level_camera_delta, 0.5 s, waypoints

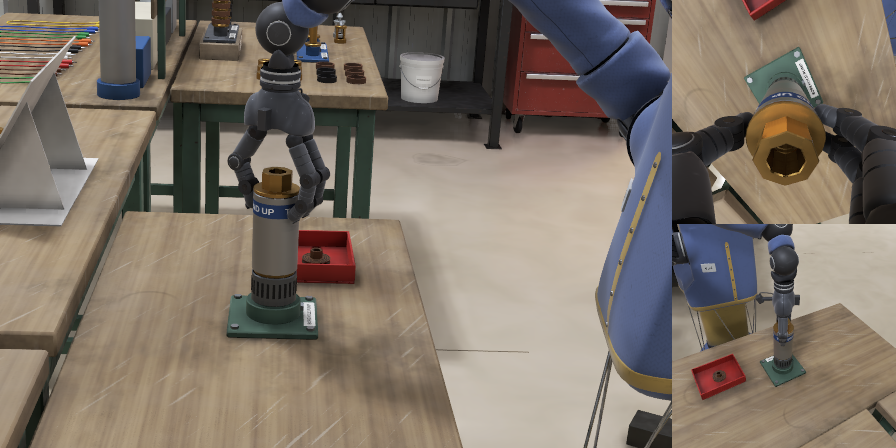R -66 551 1621, 0 100 0, 88 0 -48, 61, tips 0 -42 176, 15 41 178, -15 42 178. Camera 750, 2 34 94, 100 -5 0

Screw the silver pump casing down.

R501500499500616499485t500534489i500472493m500471493
